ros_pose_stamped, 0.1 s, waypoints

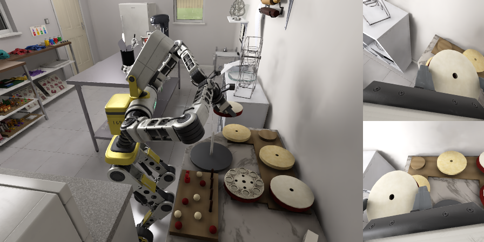R 504 -82 195, 69 11 -72, 16 -99 1, 0. L 477 71 196, 69 13 -71, 18 -98 0, 0. Base. Camera 257 -913 676, -1 85 -53, 100 0 0
right_pose: {position: {x: 0.5044, y: -0.0821, z: 0.1949}, orientation: {x: -0.924, y: -0.077, z: -0.374, w: 0.027}}
right_gripper: {position: 0.0000}
left_pose: {position: {x: 0.4772, y: 0.0708, z: 0.1956}, orientation: {x: -0.922, y: -0.082, z: -0.376, w: 0.035}}
left_gripper: {position: 0.0000}
base: {forward: 0.0000, left: 0.0000, turn_left: 0.000}

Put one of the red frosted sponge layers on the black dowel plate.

right_pose: {position: {x: 0.4497, y: -0.0751, z: 0.1940}, orientation: {x: -0.920, y: -0.118, z: -0.372, w: 0.048}}
right_gripper: {position: 0.0003}
left_pose: {position: {x: 0.4102, y: 0.0721, z: 0.1943}, orientation: {x: -0.919, y: -0.119, z: -0.373, w: 0.048}}
left_gripper: {position: 0.0014}
